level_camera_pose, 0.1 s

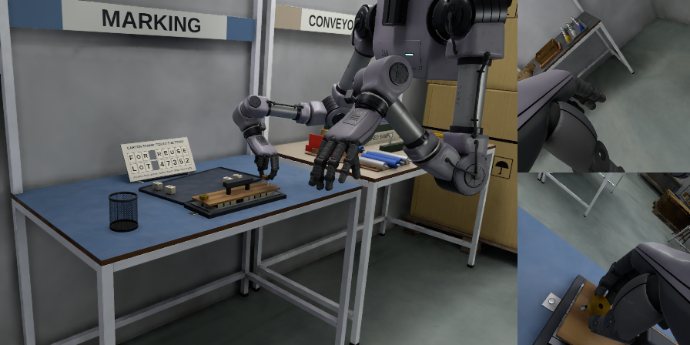R 48 427 1569, 0 100 0, 70 0 -71, 21, tips 14 28 124, 22 66 126, 5 64 125, -12 43 56, -28 40 51. L 167 240 892, 0 100 0, 77 1 64, 96, tips 15 12 123, 26 -105 124, 5 -106 125, -16 -106 122, -40 -102 103. Base. Camera 501, 1 26 97, 100 -5 0
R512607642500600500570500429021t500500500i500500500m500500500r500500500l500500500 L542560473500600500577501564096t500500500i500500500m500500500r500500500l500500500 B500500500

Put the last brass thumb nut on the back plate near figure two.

R513607643500600500570500429006t501510498i500494499m500495498
